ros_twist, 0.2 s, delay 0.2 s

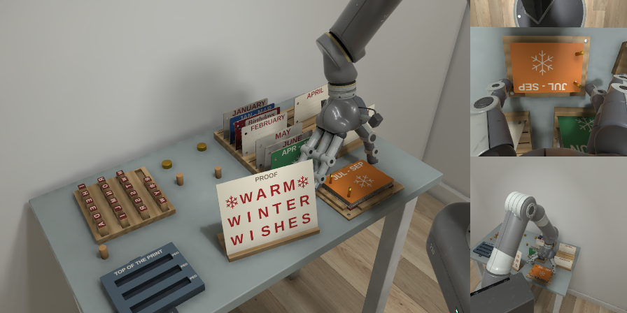R 241 -368 39, -13 21 -97, 83 56 1, 147, tips 0 -86 176, 30 120 161, 0 84 178, -30 123 158. Base. Camera 445 464 692, 5 -80 -60, -100 -4 -2

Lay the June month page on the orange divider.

twist: {linear: {x: 0.000, y: 0.000, z: 0.010}, angular: {x: 0.00, y: 0.00, z: 0.00}}
gripper: {position: 0.147}
thumb: {thumb_x: 0.000, thumb_y: 0.000, thumb_z: 0.000}
index: {index_x: 0.000, index_y: 0.000, index_z: 0.000}
middle: {middle_x: 0.000, middle_y: 0.000, middle_z: 0.000}
ring: {ring_x: 0.000, ring_y: 0.000, ring_z: 0.000}
cmd_vel: {linear: {x: 0.000, y: 0.000}, angular: {z: 0.00}}
